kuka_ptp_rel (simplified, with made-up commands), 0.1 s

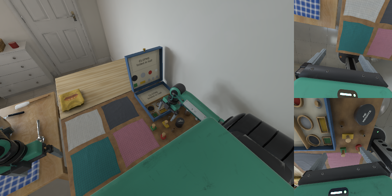R joints -5 39 2 114 -126 99 -82, 427 -382 916, 3 24 -97, -99 -14 -7, 110. L joints 35 49 -37 132 68 -114 62, 418 254 1075, 0 0 -100, 1 -100 0, 110. Torso joints 789. Base. Head -31 49. Camera 121 -41 1577, 56 -34 -75, -52 -85 0

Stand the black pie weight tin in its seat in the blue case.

R: PTP_REL {A1 -2.14, A2 0.56, A3 1.58, A4 0.32, A5 -1.10, A6 -0.03, A7 -0.01}
L: PTP_REL {A1 -0.17, A2 0.02, A3 -0.11, A4 -0.07, A5 -0.24, A6 0.19, A7 -0.11}
SET_torso({t1 1.7})
